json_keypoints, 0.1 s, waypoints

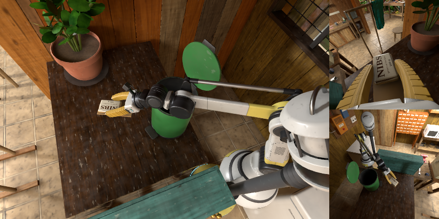R 507 637 406, 42 69 -60, 85 -53 -1, 64. Camera 49 612 1157, 42 -23 -88, -36 -93 7
{"arm": {"points": [457.1, 554.7, 477.6, 471.2, 659.1, 406.3, 542.6, 614.9, 405.3]}}

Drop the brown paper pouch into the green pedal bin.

{"arm": {"points": [458.5, 443.0, 486.7, 483.6, 540.9, 411.6, 544.5, 495.1, 410.9]}}
